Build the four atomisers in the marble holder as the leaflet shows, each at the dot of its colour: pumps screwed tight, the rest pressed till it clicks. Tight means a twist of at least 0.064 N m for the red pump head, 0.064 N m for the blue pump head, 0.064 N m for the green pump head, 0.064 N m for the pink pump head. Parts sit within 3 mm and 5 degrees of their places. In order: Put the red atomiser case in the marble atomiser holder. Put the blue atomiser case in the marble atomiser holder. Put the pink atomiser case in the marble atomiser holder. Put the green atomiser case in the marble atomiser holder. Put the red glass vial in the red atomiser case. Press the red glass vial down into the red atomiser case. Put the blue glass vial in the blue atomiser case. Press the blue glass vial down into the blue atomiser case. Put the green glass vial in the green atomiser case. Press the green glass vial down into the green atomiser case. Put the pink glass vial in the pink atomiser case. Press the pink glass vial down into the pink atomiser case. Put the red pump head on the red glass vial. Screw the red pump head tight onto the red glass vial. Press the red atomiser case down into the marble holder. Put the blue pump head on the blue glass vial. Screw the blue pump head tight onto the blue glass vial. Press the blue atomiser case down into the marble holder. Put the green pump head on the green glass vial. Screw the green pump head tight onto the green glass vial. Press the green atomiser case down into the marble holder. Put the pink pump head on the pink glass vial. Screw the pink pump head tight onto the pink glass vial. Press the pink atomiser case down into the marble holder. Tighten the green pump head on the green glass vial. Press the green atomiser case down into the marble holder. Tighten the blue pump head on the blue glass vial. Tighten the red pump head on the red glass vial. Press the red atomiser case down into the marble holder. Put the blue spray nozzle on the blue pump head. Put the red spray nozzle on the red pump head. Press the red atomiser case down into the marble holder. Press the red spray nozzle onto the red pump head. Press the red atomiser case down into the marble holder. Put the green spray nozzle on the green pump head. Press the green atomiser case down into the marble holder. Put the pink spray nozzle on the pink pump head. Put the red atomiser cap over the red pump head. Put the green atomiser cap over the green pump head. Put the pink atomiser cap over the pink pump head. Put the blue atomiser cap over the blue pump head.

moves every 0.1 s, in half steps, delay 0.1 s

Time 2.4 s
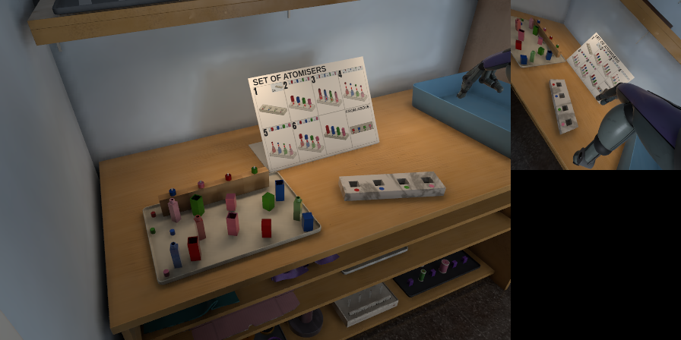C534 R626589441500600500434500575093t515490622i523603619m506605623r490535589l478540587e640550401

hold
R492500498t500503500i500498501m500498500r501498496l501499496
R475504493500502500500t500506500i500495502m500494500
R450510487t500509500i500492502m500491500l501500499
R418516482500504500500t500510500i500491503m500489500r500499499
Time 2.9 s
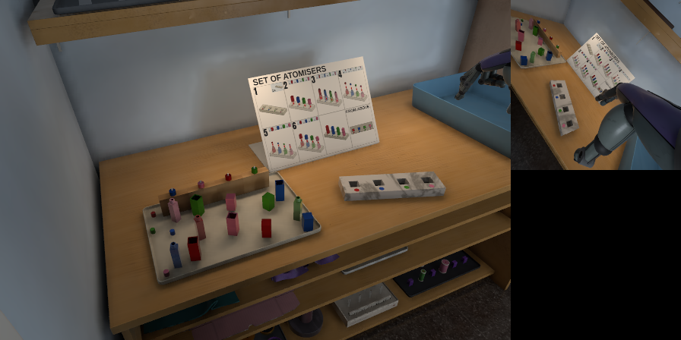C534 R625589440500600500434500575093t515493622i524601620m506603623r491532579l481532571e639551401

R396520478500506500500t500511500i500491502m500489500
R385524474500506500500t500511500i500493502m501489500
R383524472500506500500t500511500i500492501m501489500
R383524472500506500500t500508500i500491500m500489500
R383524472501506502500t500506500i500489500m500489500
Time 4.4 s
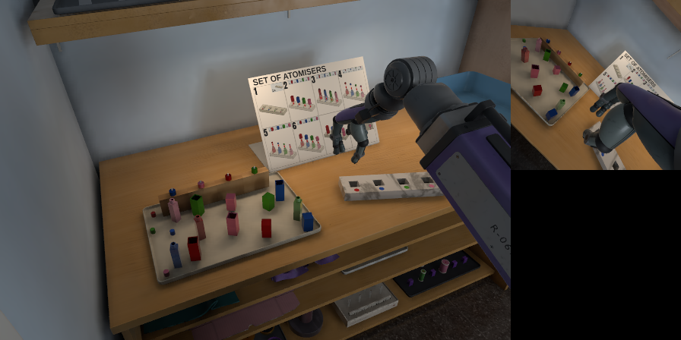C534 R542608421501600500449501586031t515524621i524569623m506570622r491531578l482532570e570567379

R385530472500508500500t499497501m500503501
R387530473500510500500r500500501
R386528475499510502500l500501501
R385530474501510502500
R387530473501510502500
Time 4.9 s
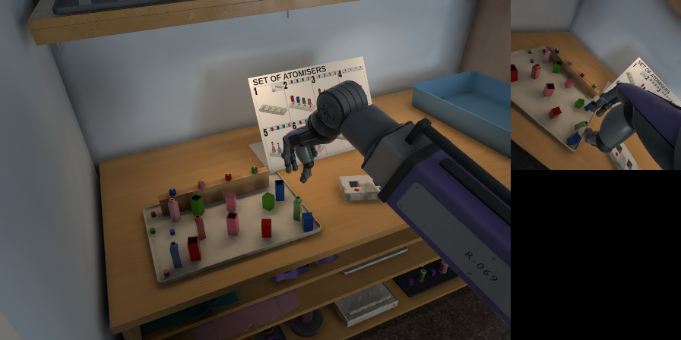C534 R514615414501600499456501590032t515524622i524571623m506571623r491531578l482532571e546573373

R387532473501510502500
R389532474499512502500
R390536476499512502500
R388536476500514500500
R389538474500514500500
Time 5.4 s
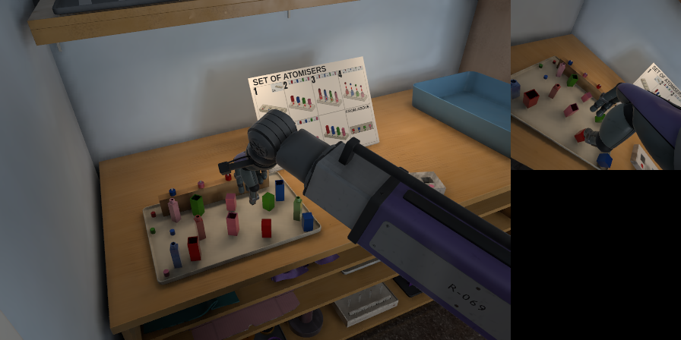C534 R489623408500600500464500593032t515524622i524571623m506571623r491531578l481532571e521579368

R391540474499516502500
R395546475499518502500
R402552478499522502500
R416554482502524501500
R445546488502522501500
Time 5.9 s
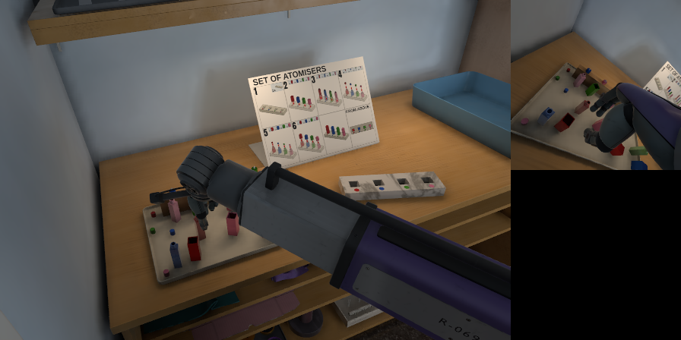C534 R460635401500600500480501598032t515524622i524571623m506571623r491531578l481532571e494588363

R473532494500518500500
R494514498499510502500
R501504498
hold
hold
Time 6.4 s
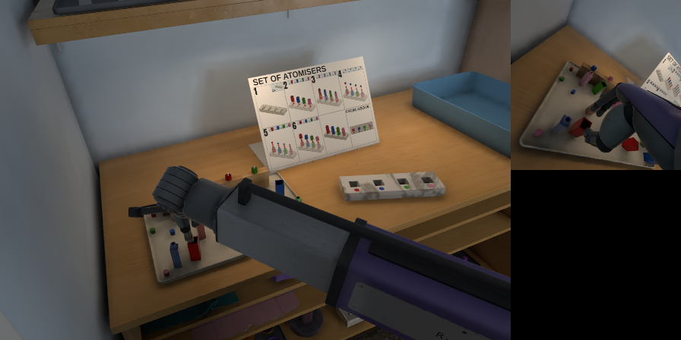C534 R455641400500600500490500600032t515524622i524571623m506571623r491531578l481532571e483594361

hold
hold
R504496501
R506496502
R506496502
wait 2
R502514501
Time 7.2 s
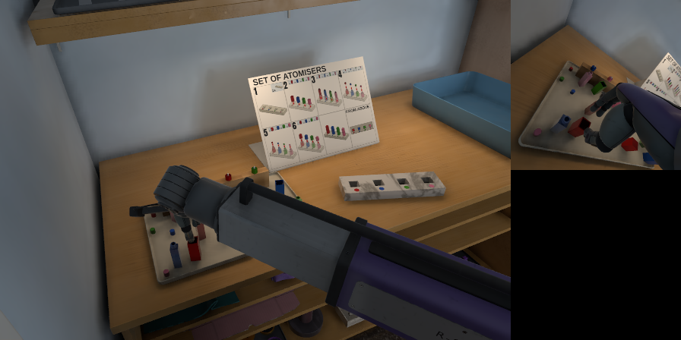C534 R455641400500600500490500600032t515524622i524571623m506571623r491531578l481532571e484594361

R502530501
R502540501
R504536499
R504530499
R502520499
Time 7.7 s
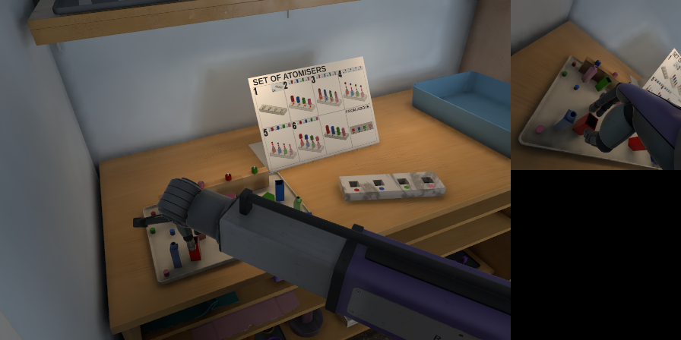C534 R455648400500600500490500600032t515524622i524571623m506571623r491531578l481532571e484599361

R502510501
hold
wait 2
Rt500502500i500499500m500499500
Rt500505500i500496500m500496500
hold
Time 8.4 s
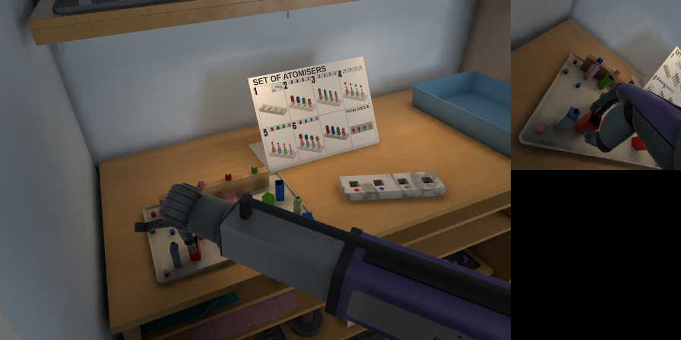C534 R455651400500600500490500600031t515525622i524571623m506570623r491531578l481532571e484602361

Rt500504500i500496500m500496500
Rt500504500i500496500m500496500
Rt500504500i500496500m500496500
Rt500499500i500495500m500501500
Rt501506498i500498499m500498499l501500500
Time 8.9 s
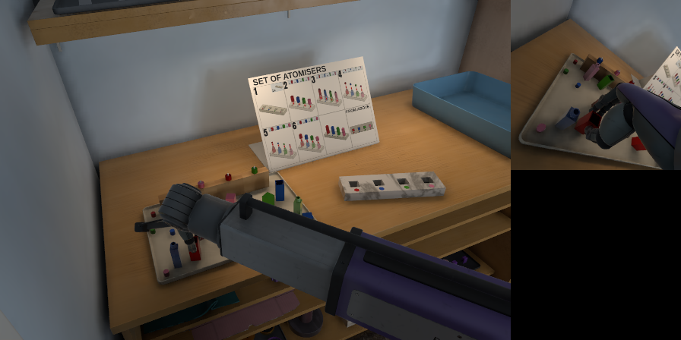C534 R455650400500600500490500600022t515529622i524565623m506565623r491531578l481532571e484602361

Rt502515494i499494498m500493497r500499496l501499497
Rt503524490i498490497m499489495l502499496
Rt503523491i498488497m499488496r500499496
Ri498488497r500499496l502500496
Rr500499496l502500496
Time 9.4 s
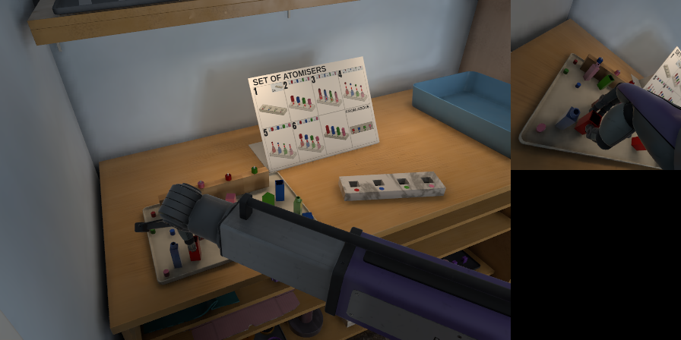C534 R455651400500600500490500600019t515531621i524565623m506565622r492530575l483531567e484602361

Rr500499496
Rt502522491m500489495r500499496l501499496
hold
R502486499r500499496l500499496
R502466501r500499496
R511438505
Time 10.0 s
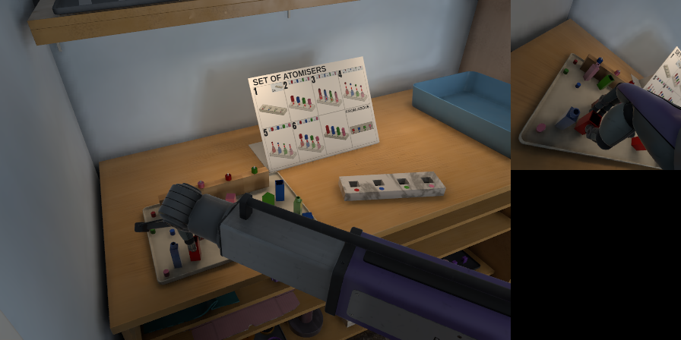C534 R455650400500600500490500600019t515531621i523565623m506564622r492529569l484530560e484601361

R528418512500502500500r500500496l500501499
R551416525
R577434537
R598454550500502500500
R608468552r500501498l501500500
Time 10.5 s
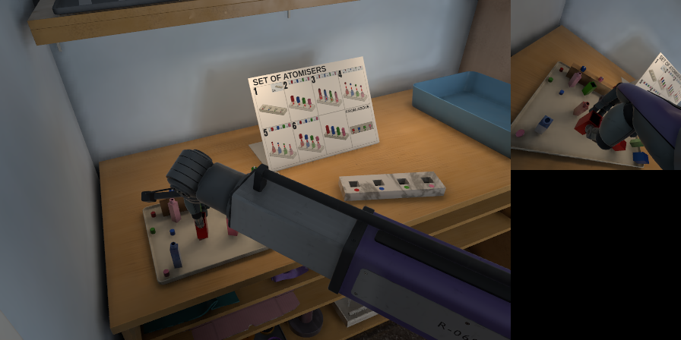C534 R463634405500600500491500600019t515531621i523565623m506564622r492528565l483531557e491588364

R607476554500502500500
R611484555
R611488556500502500500
R611492556501504498500
R608494557
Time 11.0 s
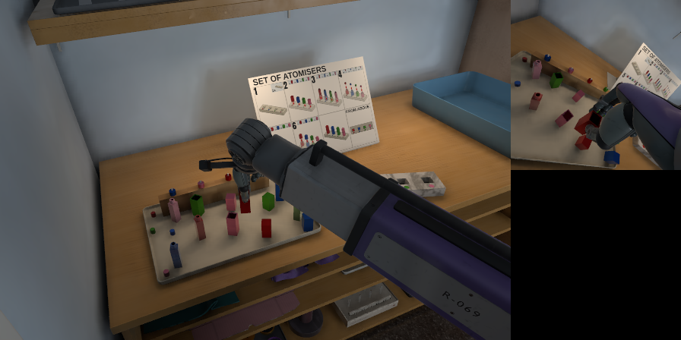C534 R489629418499600500492500600019t515531621i523565623m506564622r492529565l483531556e514584374

R608496557
R611498556500502500500
R611500556
R611500556502504501500
R611502556t501522492r499500498
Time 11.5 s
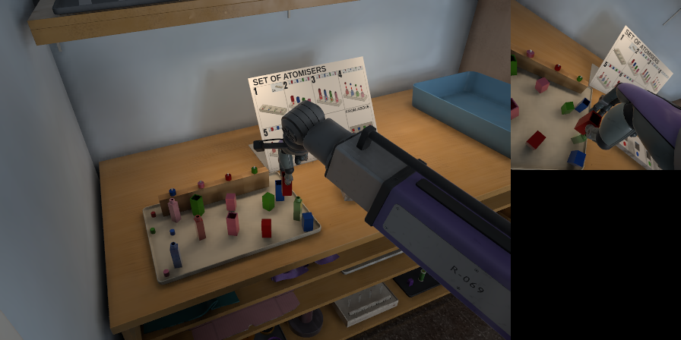C534 R515628432500600499494501600019t515531621i523565623m506564622r492529565l483531556e535584385

R609506555
R611510555501502498500
R609514555
R607518554501504498500
R604526551
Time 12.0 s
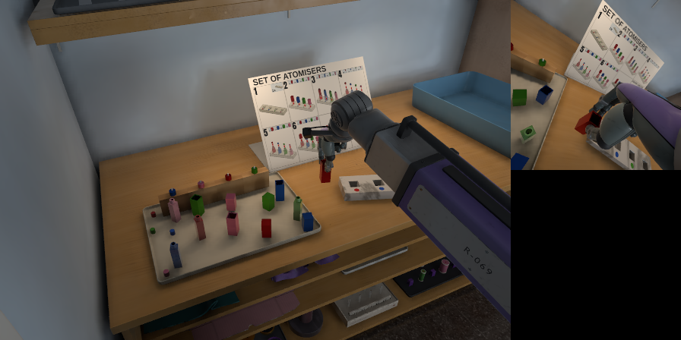C534 R541630446500600500496500600019t514531622i523564623m506565622r492529564l483531556e557585396

R598536550
R580542540
R555542527500502500500
R530532513
hold
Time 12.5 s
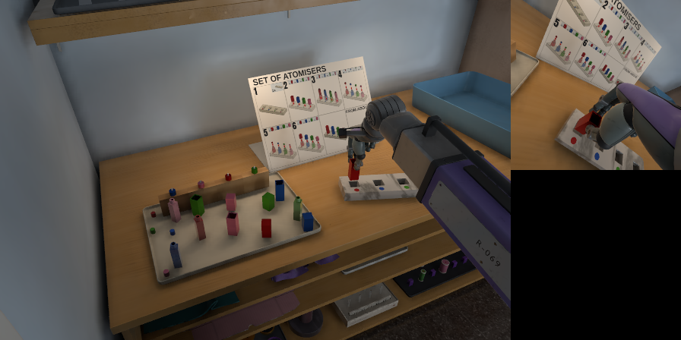C534 R562639457500600499497501600019t514531622i523564623m506565622r492529564l483531556e573592406

R502504501
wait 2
R501498498
hold
R501498498
R499498498
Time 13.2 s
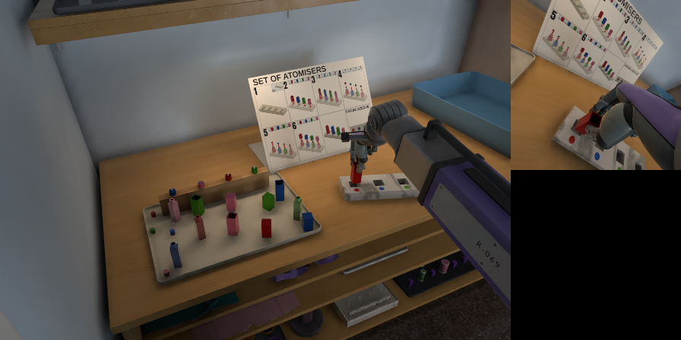C534 R563642458500600499498501600019t514531622i523564623m506565622r492529564l483531556e574594406

hold
hold
hold
R501500498502500501500
R501502498504502499500
R500502500506504500500
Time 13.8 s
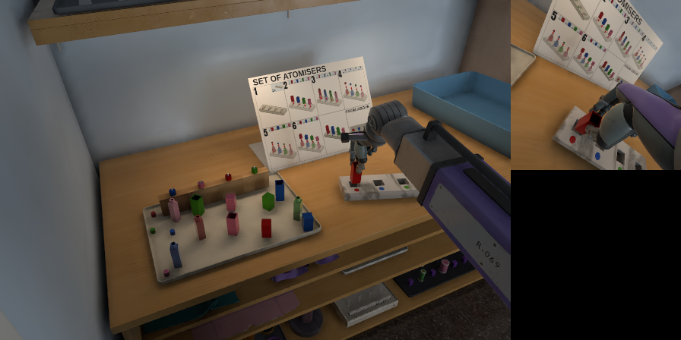C534 R563642457500600500498500600019t514531622i523564623m506565622r492529564l483531556e574595406

R500506500
R501510498
R501512498
R500510500
R500510500
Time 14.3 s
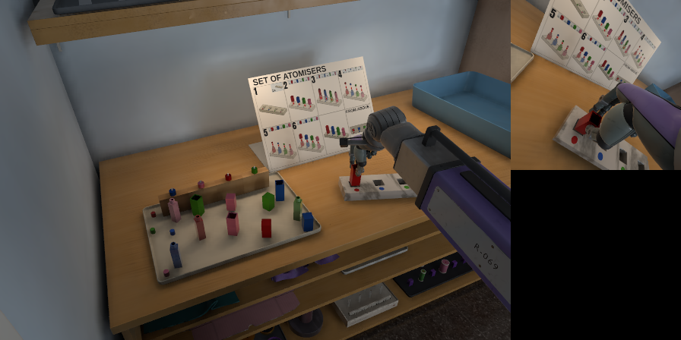C534 R563644457500600502500498600019t514531622i523564623m506565622r492529564l483531556e573597404

R501510498
R501512498
R501512498
R500512500
R500510500t503522491l500500501
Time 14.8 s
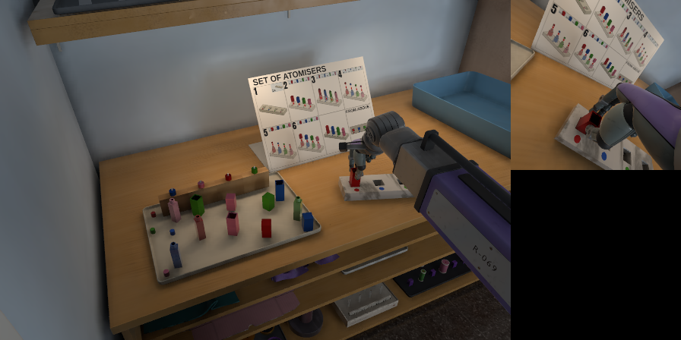C534 R563647457500600502500498600019t514531622i523564623m506565622r492529564l483531556e573600404

R500508500
R502506499
R502504499
R501504498
R500506500
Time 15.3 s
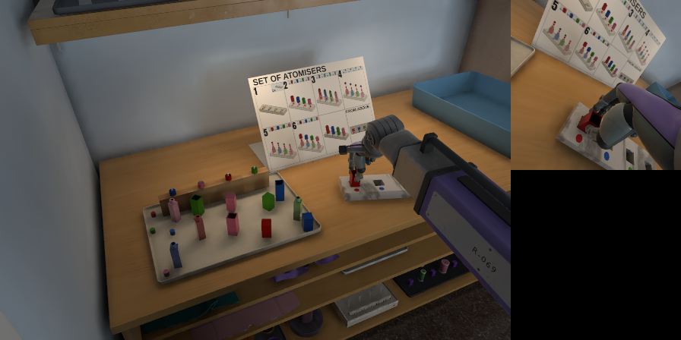C534 R563649457500600503500497600019t514531621i523564623m506565622r492529564l483531556e573601404

R500508500
hold
R501510498
R501512498
R500514500
R500516500
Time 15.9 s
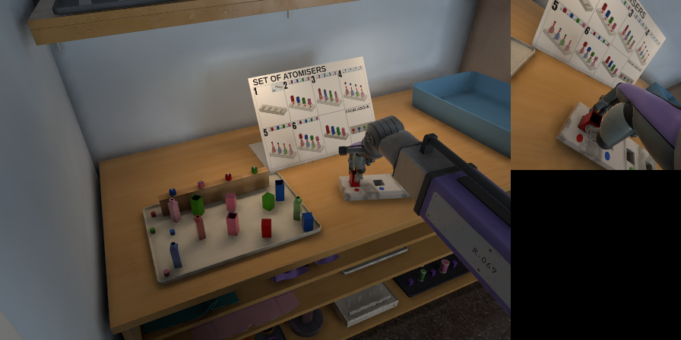C534 R563649457500600503500497600018t514531621i523565623m506565622r492529564l483531556e573602404

R500518500
R500518500
R500500500
hold
hold
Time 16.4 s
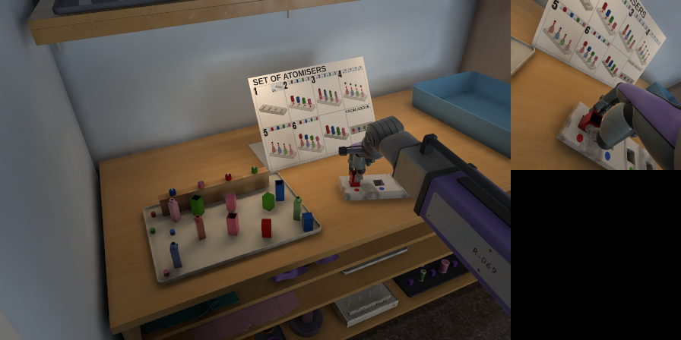C534 R563649457500600503500497600019t514531621i523565623m506565622r492529564l483531556e573602404

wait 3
Rt502515495i499492498m500492497r500500499
Rt500504499i500498500m500498500r500500499l501500500
Rt500499500i500501500m500501500r500500499l500500499
Rr499500500l499500500
Rt500499500i500501500m500501500r499500500l500500501
Ri500501500m500501500r500500501l500500501
Rt500497500i500504500m500504500r501500500
Rt501493500i500506500m500506500r500500503l500500502
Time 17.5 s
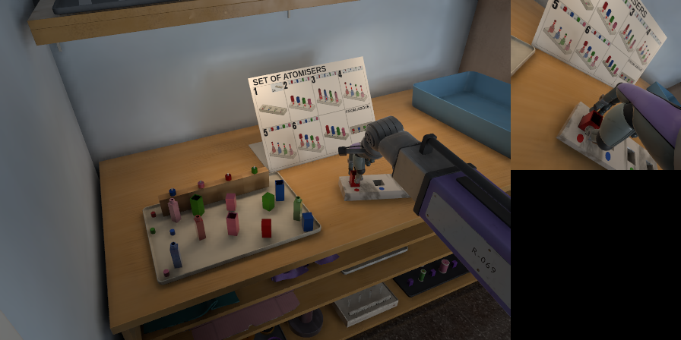C534 R563650457500600502500498600023t514529621i523567623m506567623r491528565l482531556e573602404

Rt501493500r500501507l501499506
Rt501496500r500501506l500501510
Rl500501506
Rr500501503l500501503
R502492499r500501503l501500505
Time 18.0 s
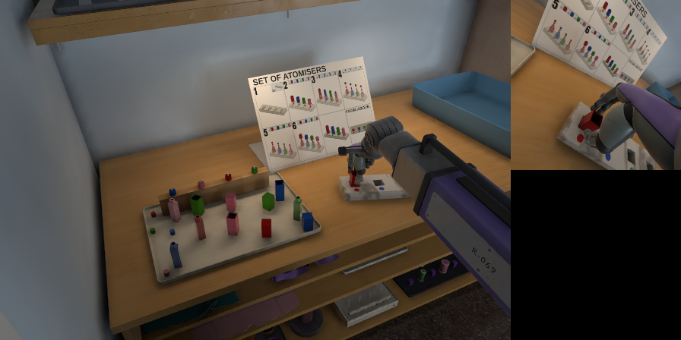C534 R563650457500600502500498600036t515522621i523573623m506573623r492530572l482531564e573602404

R502474499
R492456498r499501503
R466442496r499501503l500501502
R435442495500498500500
R406456493l500501501
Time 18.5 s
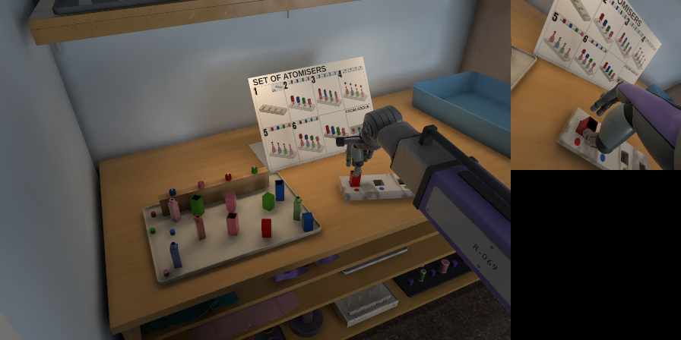C534 R561643457500600502500498600036t515522621i523573623m506573623r491531577l482531569e571596404

R392474491498498499500l500501502
R384488489498498499500
R384494491498496499500
R386502491
R386508490498498501500
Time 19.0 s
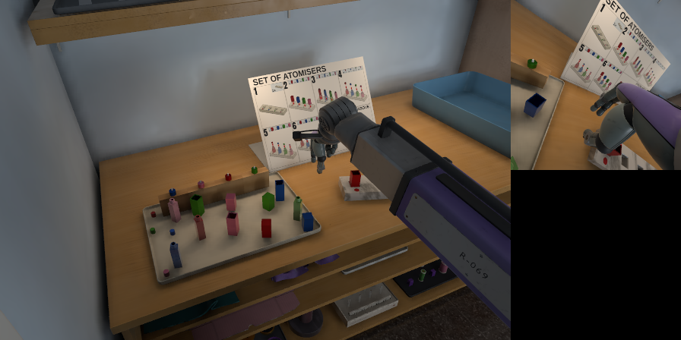C534 R535637455501600502498498600036t515522621i523573623m506573623r491532578l481532570e550591404

R393518489
R405524491499498502500
R433528495
R459528496499498502500
hold
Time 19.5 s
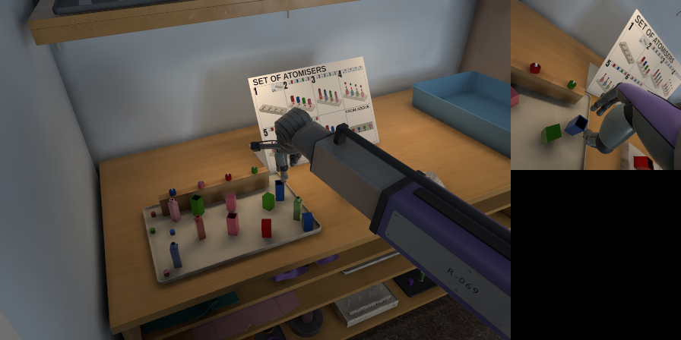C534 R510642452501600501496499600036t515522621i523573623m506573623r491532578l481532570e530594404

R496504499
hold
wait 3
R504498501
hold
hold
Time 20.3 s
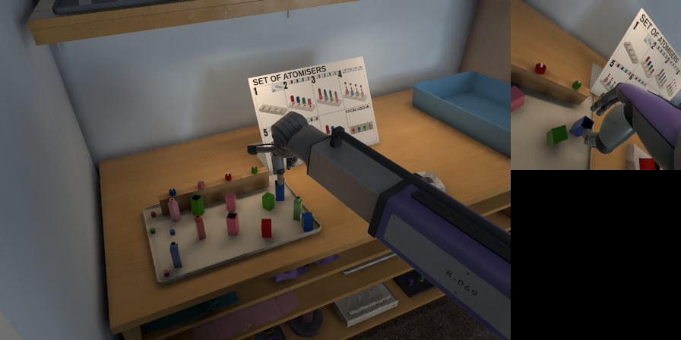C534 R509644452500600500496500600036t515522621i523573623m506573623r491532578l481532570e528596404

hold
R502510499
R502522499500498500500
R502530499
R502528499
R502520499
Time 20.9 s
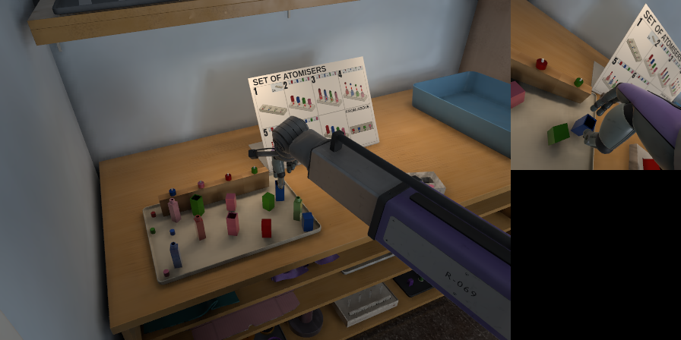C534 R509647452500600500495500600036t515522621i523573623m506573623r491532578l481532570e528599404

R502514499
R502508499
hold
hold
hold
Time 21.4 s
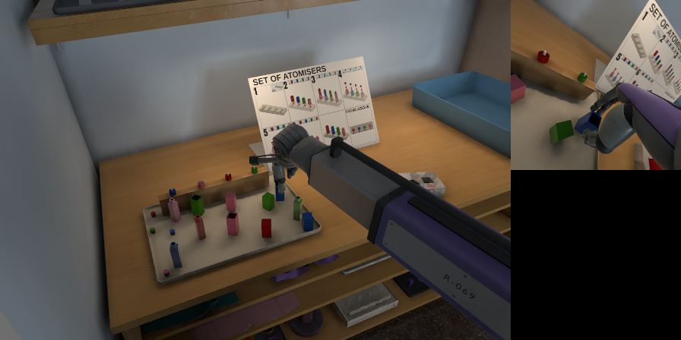C534 R509651452500600500495500600036t515522621i523573623m506573623r491532578l481532570e528602404

Rt500503501i500495500m500497500
Rt500504501i500493500m500495500
Rt500504500i500493500
Rt500505500i500493500m500495500
Rt500505500i500493499m500495500
Ri500494499
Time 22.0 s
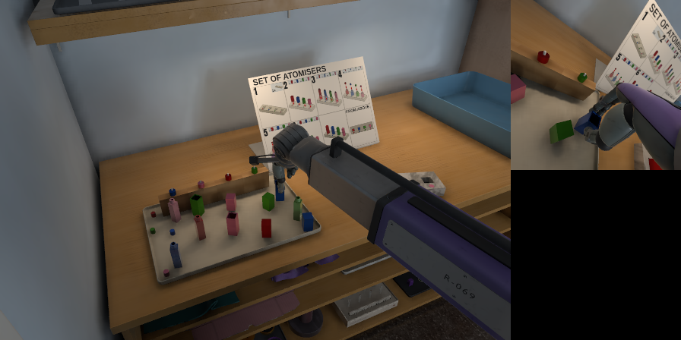C534 R509651452500600500495500600025t515527622i523565623m506568623r491532578l481532570e528602404

Rt500499500i500499500m500495500
Rm500495500
Rt501507498i499498499m500499499l501500500
Rt502518495i499493499m500496498r500499496l501500497
Rt502526491i498489498m499492496l502499496
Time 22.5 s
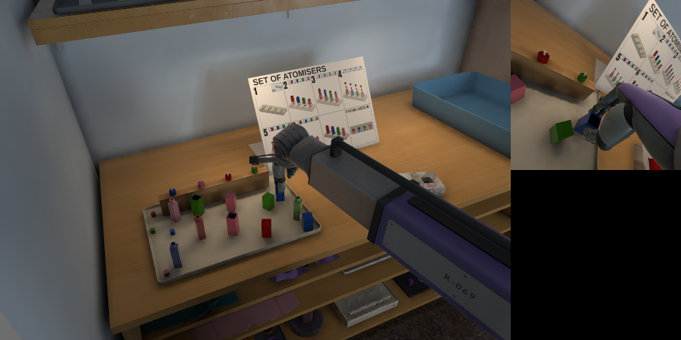C534 R509651452500600500495500600021t515527622i523563623m506563623r491532578l482532570e528602404

Rt502526490i498487497m499489495r500499496
Ri498485496m499487495r500499496l502500496
Rr500499496l502500496
Rr500499496
Rr500499496l501499496
